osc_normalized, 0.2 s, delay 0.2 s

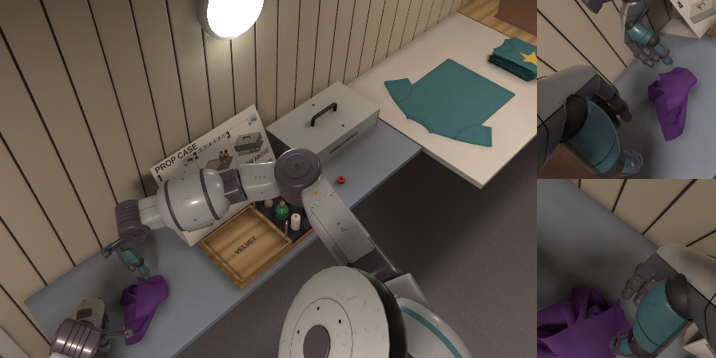R 803 30 898, -40 -1 -92, 92 3 -40, 54, tips 21 21 154, 30 95 155, 6 95 154. L 657 215 988, -1 1 -100, -93 37 1, 46, tips 21 -25 153, 30 -91 155, 6 -91 155. Base. Camera -5 272 2230, 46 -44 -77, -68 -73 0

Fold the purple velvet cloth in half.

[-0.001, 0.003, -0.002, 0.001, 0.004, -0.002, 0.10, 0.000, 0.000, 0.000, 0.000, 0.000, 0.000, 0.000, 0.000, 0.000, 0.000, 0.000, 0.000, 0.000, 0.000, 0.000, 0.22, 0.000, 0.000, 0.000, 0.000, 0.000, 0.000, 0.000, 0.000, 0.000, 0.000, 0.000, 0.000]
